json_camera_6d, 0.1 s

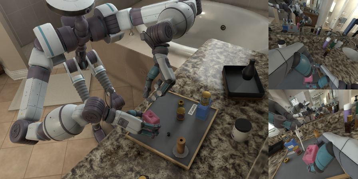R 70 139 927, 71 6 70, 57 52 -63, 67, tips 21 14 153, 30 101 154, 6 101 154. L 63 28 828, -49 83 26, -71 -55 44, 0, tips 24 -42 153, 24 -70 155, 9 -56 78. Camera 809, -10 -71 -69
{"right": {"position": [0.070, 0.139, 0.927], "rotation": [0.408, -0.849, -0.336, 0.573, 0.525, -0.629], "gripper": 0.067, "thumb": [0.021, 0.014, 0.153], "index": [0.030, 0.101, 0.154], "middle": [0.006, 0.101, 0.154]}, "left": {"position": [0.063, 0.028, 0.828], "rotation": [-0.513, -0.029, -0.858, -0.707, -0.553, 0.441], "gripper": 0.000, "thumb": [0.024, -0.042, 0.153], "index": [0.024, -0.070, 0.155], "middle": [0.009, -0.056, 0.078]}}

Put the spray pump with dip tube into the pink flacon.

{"right": {"position": [0.070, 0.139, 0.927], "rotation": [0.408, -0.848, -0.337, 0.573, 0.526, -0.629], "gripper": 0.052, "thumb": [0.023, 0.033, 0.151], "index": [0.029, 0.089, 0.153], "middle": [0.006, 0.095, 0.153]}, "left": {"position": [0.064, 0.029, 0.829], "rotation": [-0.528, -0.056, -0.847, -0.705, -0.527, 0.475], "gripper": 0.000, "thumb": [0.024, -0.049, 0.151], "index": [0.026, -0.063, 0.153], "middle": [0.009, -0.055, 0.079]}}
